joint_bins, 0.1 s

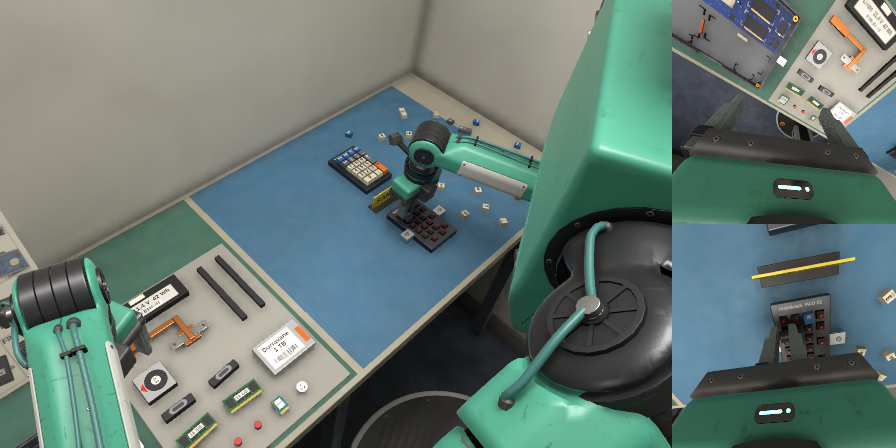R joints -21 13 5 116 13 -91 25, 337 -346 50, 8 -3 -100, -41 -91 -1, 14. L joints 46 50 -52 103 64 -97 42, 560 310 256, 0 0 -100, 0 -100 0, 110. Torso joints 872. Base. Camera 214 486 943, 21 -62 -76, -92 -39 6

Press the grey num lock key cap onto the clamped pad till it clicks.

128 128 128 127 128 129 128 0 128 128 128 128 128 128 128 255 128 128 128 128
